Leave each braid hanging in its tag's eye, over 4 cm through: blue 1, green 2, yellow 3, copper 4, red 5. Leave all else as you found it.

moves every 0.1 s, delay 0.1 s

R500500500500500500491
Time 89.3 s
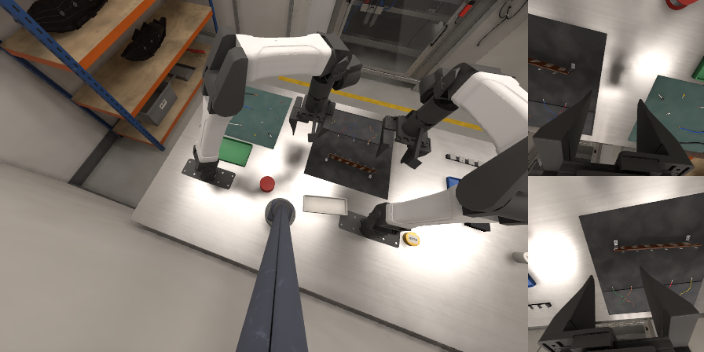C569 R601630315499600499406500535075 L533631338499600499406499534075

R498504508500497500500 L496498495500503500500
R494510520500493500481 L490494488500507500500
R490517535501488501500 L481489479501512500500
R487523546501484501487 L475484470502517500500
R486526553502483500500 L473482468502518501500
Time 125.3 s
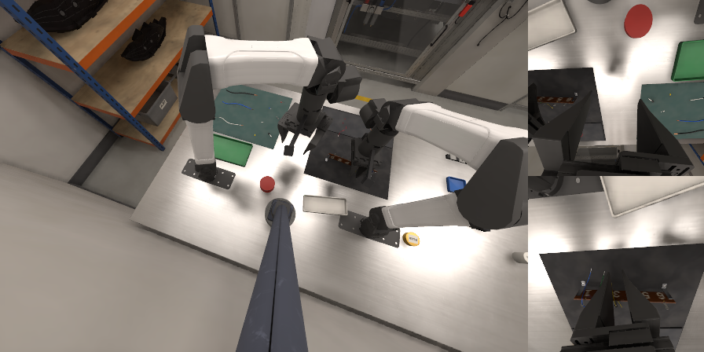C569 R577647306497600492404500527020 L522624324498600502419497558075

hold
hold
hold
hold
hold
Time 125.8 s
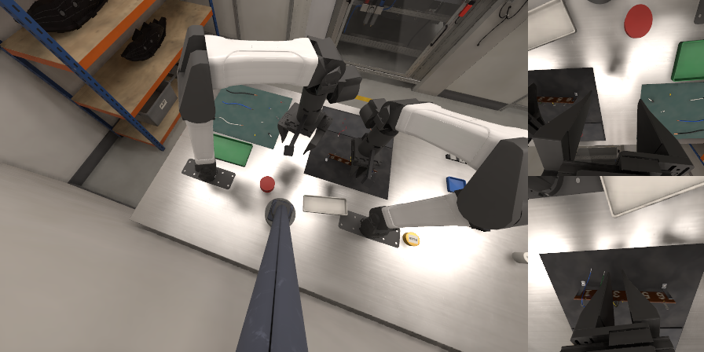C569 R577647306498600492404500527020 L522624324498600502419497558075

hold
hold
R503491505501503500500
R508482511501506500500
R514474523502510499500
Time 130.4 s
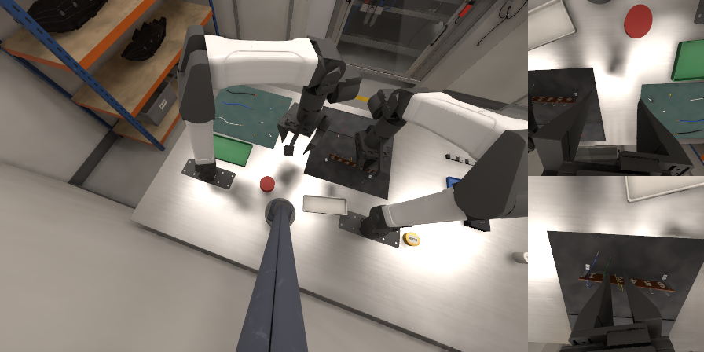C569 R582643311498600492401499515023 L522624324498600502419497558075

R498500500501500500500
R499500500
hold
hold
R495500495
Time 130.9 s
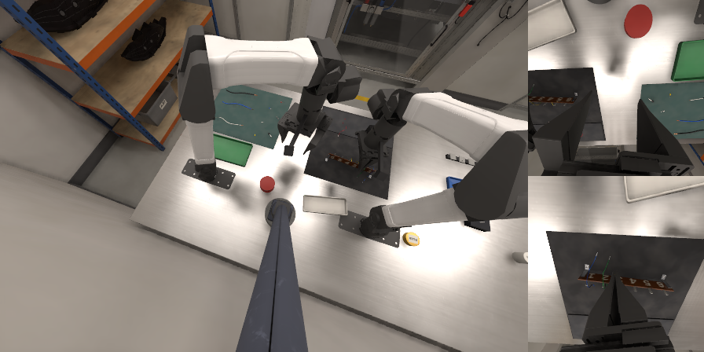C569 R582643310497600493401498515001 L522624324498600502419497558075

R491502491
R486507486
R484511483
R486512485
R490510490500500500519
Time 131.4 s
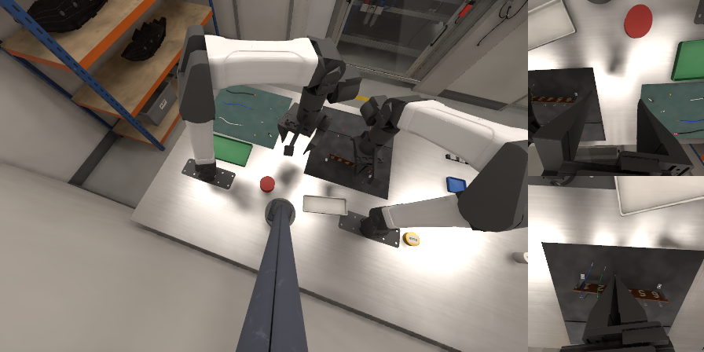C569 R577645306497600493401499515001 L522624324498600502419497558075

hold
hold
hold
hold
hold
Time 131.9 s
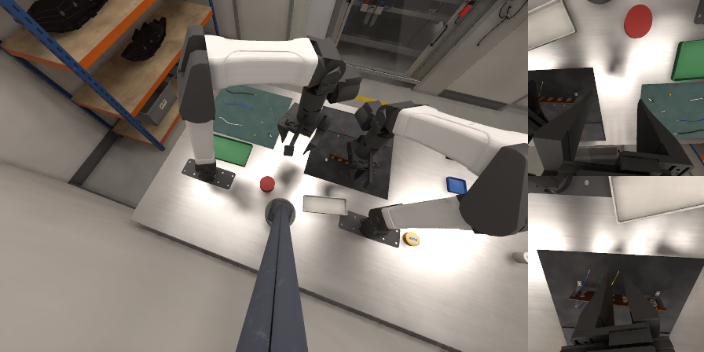C569 R575647304498600492401499515020 L522624324498600502419497558075

hold
hold
hold
hold
hold
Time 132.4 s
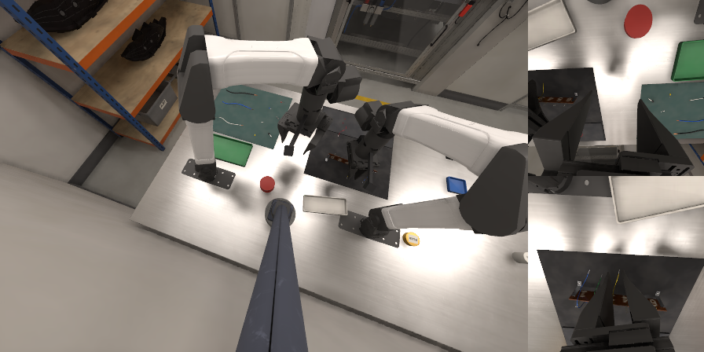C569 R576647304498600492401499515020 L522624324498600502419497558075

hold
hold
hold
hold
hold
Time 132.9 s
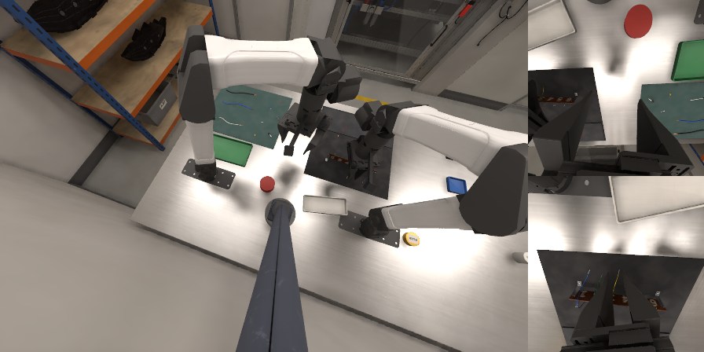C569 R576647304498600492401499515020 L522624324498600502419497558075

hold
hold
hold
hold
hold
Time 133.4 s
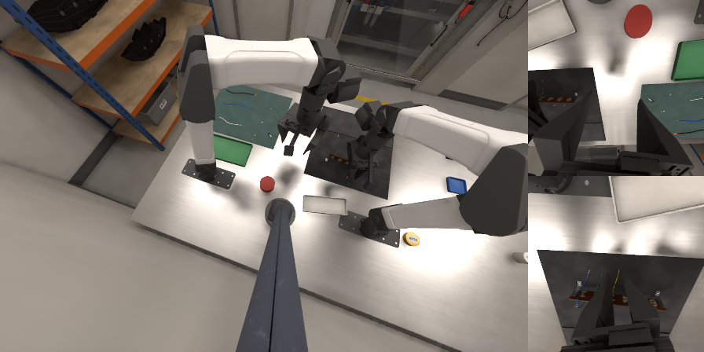C569 R575647304498600492401499515020 L522624324498600502419497558075

hold
R503493506500503500500
R509486512500507500500
R515476522501512499500
R520473530502516499500
R524478535502519499500
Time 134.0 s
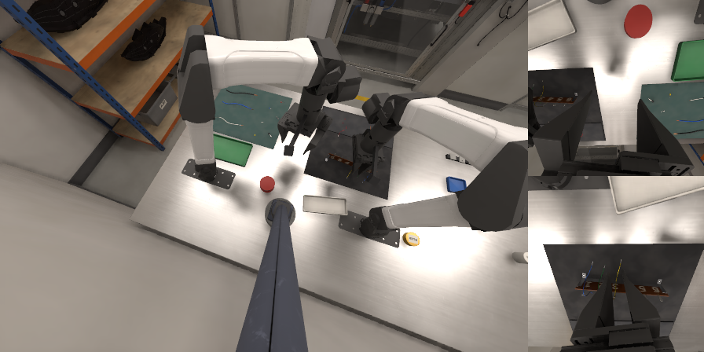C569 R579642309498600493403500524020 L522624324498600502419497558075

R526488537502520499500
R528498538501521499500
R528504539501521499500
R529509539502521499500
R529514540502521499500
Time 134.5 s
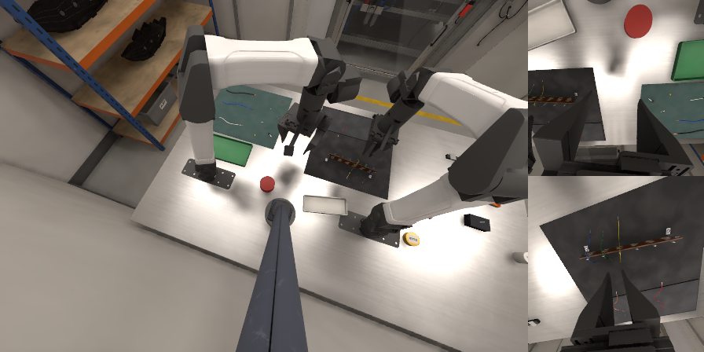C569 R590639325497600497414499551020 L522624324498600502419497558075

R529518540502521499500
R529520541502521498500
R529520540502521498500
R528520538502521499500
R526519535502519499500
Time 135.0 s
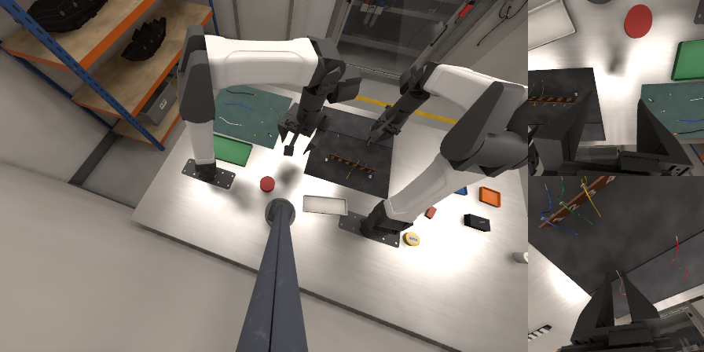C569 R602646342499600501434498575020 L522624324498600502419497558075

R522517529501516499500
R515511520
R508506510500505500500
hold
hold
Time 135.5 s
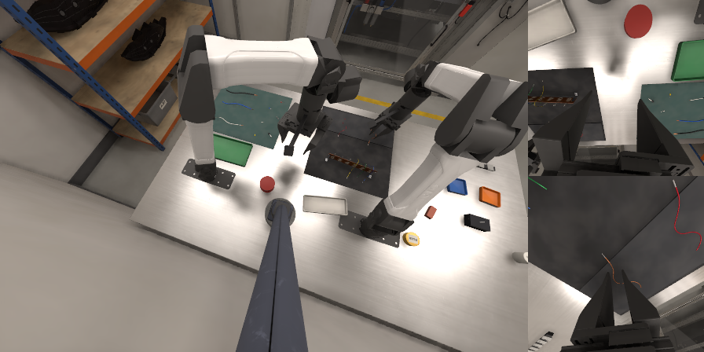C569 R608651351500600503447498585020 L522624324498600502419497558075

R501506497499497500494
R501511493499493500500
R501516492
R500516493498496500500
R501511496
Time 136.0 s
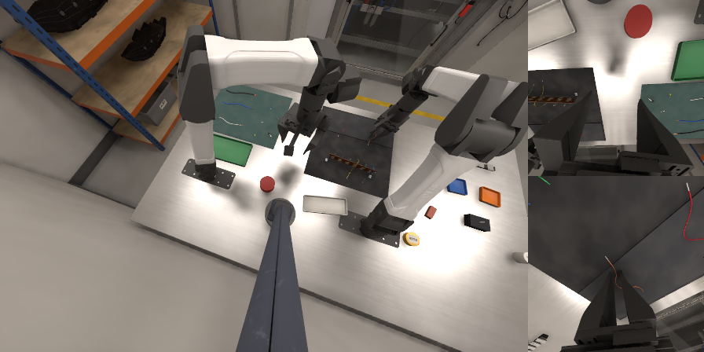C569 R608654349500600502442498581014 L522624324498600502419497558075

R501509497
R500508497499499500486
hold
R500509498
hold
hold
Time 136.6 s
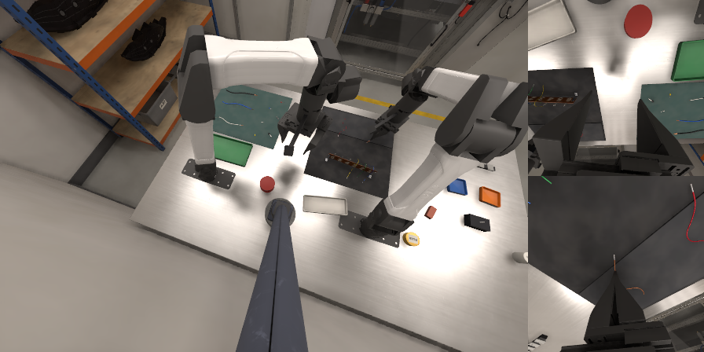C569 R608654349500600503441498581000 L522624324498600502419497558075

hold
R498496499500499500500
R495484498501497500500
R491472492500492501500
R484464487499487502500
R474467482498484503500
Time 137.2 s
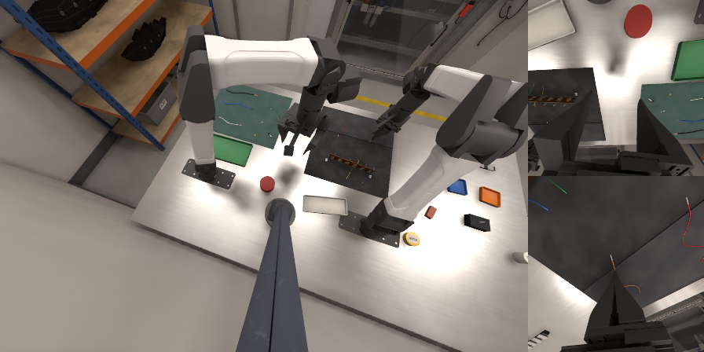C569 R607651347499600501439499579000 L522624324498600502419497558075

R464475478496482504500
R458486477496482504500
R455494476495483503500
R458499475496485503500
R463500476497487503500
